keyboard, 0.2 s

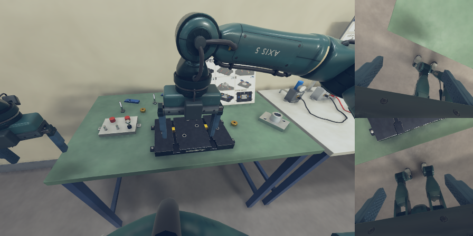R 28 244 237, 0 100 0, 100 0 6, 110. L -399 323 229, 0 100 0, 95 0 32, 110. Base. Head -3 40. Camera 504, 0 64 77, 100 0 0

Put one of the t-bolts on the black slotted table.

B 13 -8 0.2
